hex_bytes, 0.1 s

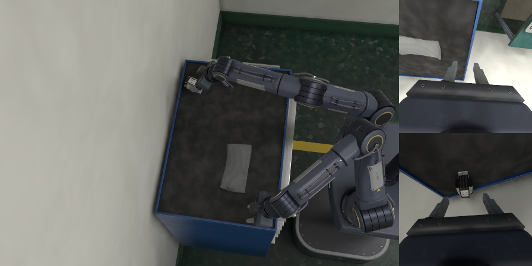R -137 1575 872, -48 84 27, -50 0 -87, 82. L 48 1536 319, -43 90 6, -13 0 -99, 39. Camera 1667, -8 92 38, 100 8 0

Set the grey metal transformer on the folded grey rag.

80080080080080080040A800800800800800800A60
